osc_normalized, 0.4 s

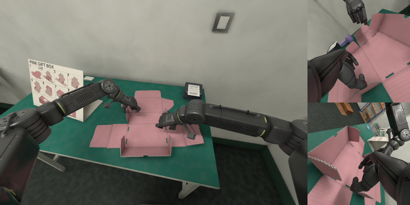R 454 -54 101, 24 -1 -97, 12 99 2, 17, tips 14 16 91, 15 55 91, 5 37 57, -9 35 51, -18 33 46. L 563 122 86, 0 0 -100, -7 100 0, 18, tips 14 -18 91, 14 -59 91, 5 -37 63, -8 -34 56, -17 -33 50. Base. Camera 135 0 602, 70 0 -71, 0 -100 0

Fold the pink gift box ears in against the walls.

[0.039, 0.394, -0.088, 0.030, 0.317, -0.603, 0.17, -0.001, -0.016, 0.002, -0.005, 0.035, -0.005, 0.000, 0.009, 0.024, 0.001, -0.009, 0.027, 0.000, 0.000, 0.000, 0.223, 0.155, -0.179, -0.006, 0.005, -0.027, 0.70, 0.001, 0.001, 0.000, -0.004, 0.002, 0.004, -0.004, 0.001, 0.002, 0.001, -0.001, 0.003, -0.003, 0.000, 0.004, 0.000, 0.000, 0.000]
